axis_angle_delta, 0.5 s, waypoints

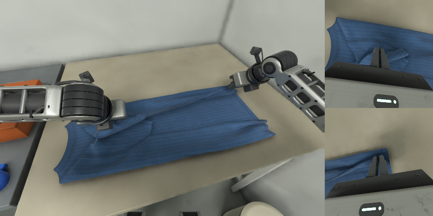R 583 -293 477, 56 13 -82, 22 -98 0, 6. L 400 161 502, 52 11 -85, 21 -98 0, 3. Base. Head 0 48. Camera 119 0 857, 67 0 -74, 0 -100 0

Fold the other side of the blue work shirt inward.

right position: 2.4 0.7 2.1; rotation: -0.17 0.92 -0.36 2.0; gripper: 0.7
left position: 5.4 1.4 5.4; rotation: -0.21 0.89 -0.41 2.6; gripper: 0.0
base: 0.0 0.0 0.0
